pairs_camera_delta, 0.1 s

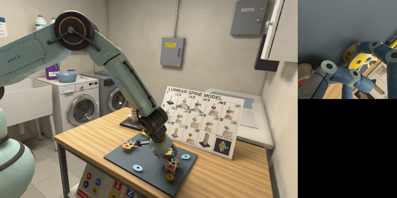R 68 252 702, 20 73 66, 50 -65 57, 45, tips 0 28 102, 28 14 147, -28 15 147. Base. Camera 1314, 6 -95 -30

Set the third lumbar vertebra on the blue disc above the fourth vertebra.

position x=+1 y=-7 z=-1 grip=-15 thumb thumb_x=+0 thumb_y=+0 thumb_z=-1 index index_x=-16 index_y=-1 index_z=-5 middle middle_x=+16 middle_y=-1 middle_z=-5 | base forward=+0 left=+0 turn_left=+0.0
